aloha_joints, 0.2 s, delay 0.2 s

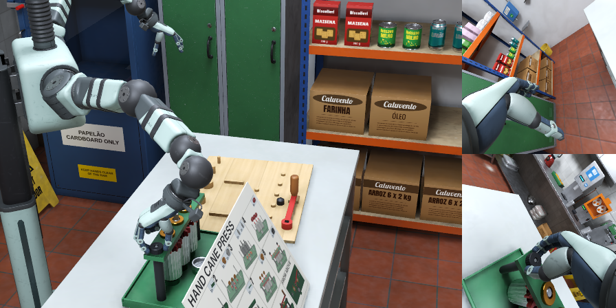R joints 122 54 -59 43 10 -90 113, 162 -734 163, -1 0 -100, -95 32 0, 27, tips 12 18 105, 20 58 105, 5 58 105, -8 34 49. L joints 151 54 44 119 60 0 -31, 489 273 247, 0 0 -100, -100 0 0, 81, tips 13 10 103, 18 -89 104, 3 -89 105, -11 -90 102. Torso joints 787. Base. Camera -88 -1901 1013, 31 83 -47, 93 -36 -3
[2.634, 0.937, 0.761, 2.070, 1.047, -0.002, -0.537, 1.00, 0.013, 0.010, 0.103, 0.018, -0.089, 0.104, 0.003, -0.089, 0.105, -0.011, -0.090, 0.102, 2.125, 0.945, -1.030, 0.752, 0.172, -1.570, 1.979, 0.34, 0.012, 0.018, 0.105, 0.020, 0.058, 0.105, 0.005, 0.058, 0.105, -0.008, 0.034, 0.049, 0.787, 0.000, 0.000, 0.000]

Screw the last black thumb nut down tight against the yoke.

[2.636, 0.936, 0.761, 2.070, 1.049, -0.003, -0.536, 1.00, 0.013, 0.010, 0.103, 0.018, -0.089, 0.104, 0.003, -0.089, 0.105, -0.011, -0.090, 0.102, 2.233, 0.660, -1.220, 1.310, -0.020, -0.904, 1.582, 0.48, 0.013, 0.013, 0.104, 0.020, 0.064, 0.105, 0.005, 0.064, 0.105, -0.008, 0.034, 0.053, 0.786, 0.000, 0.000, 0.000]
